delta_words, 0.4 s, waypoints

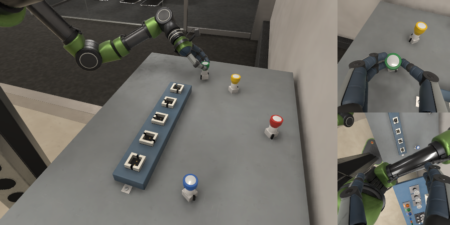R -225 -50 392, 10 99 3, 85 -7 -52, 126, tips 0 -75 146, 12 74 147, -12 74 147. L 133 447 794, 74 67 -12, -16 0 -99, 26, tips 0 21 144, 12 -22 146, -12 -22 146. Base. Camera 1376, -2 66 75, 100 3 0

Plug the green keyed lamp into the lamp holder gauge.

R right 0 tipaway 0 L left 31 up 37 near 34 tipaway 1 ccw 17 tipleft 1 close 16t500471486i500526489m500526489
